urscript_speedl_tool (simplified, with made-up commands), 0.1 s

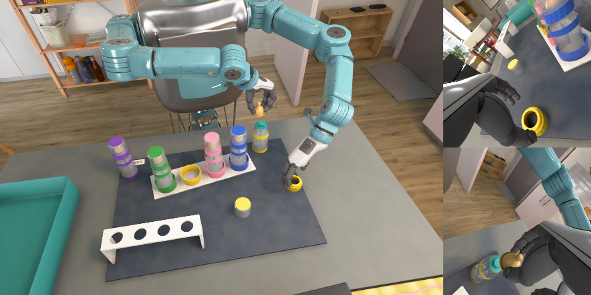R 92 531 675, 0 100 0, 85 0 52, 23, tips 15 27 124, 21 66 125, 4 64 125. L 196 668 517, 0 100 0, 76 0 65, 63, tips 15 -8 124, 21 -86 125, 4 -85 126. Base. Camera 734, -3 72 69, 100 5 0

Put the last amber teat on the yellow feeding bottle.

right: speedl(in_tool([0.001, 0.036, 0.111, 0.02, 0.01, -0.13]), a=5)
right: rq_move(232)
right: set_thumb([0.000, 0.000, 0.000])
right: set_index([0.000, 0.000, 0.000])
right: set_middle([0.000, 0.000, 0.000])
left: speedl(in_tool([0.000, 0.000, 0.000, 0.00, 0.00, 0.00]), a=5)
left: rq_move(87)
left: set_thumb([0.000, 0.000, 0.000])
left: set_index([0.000, 0.000, 0.000])
left: set_middle([0.000, 0.000, 0.000])
set_base([0.000, 0.000, 0.00])
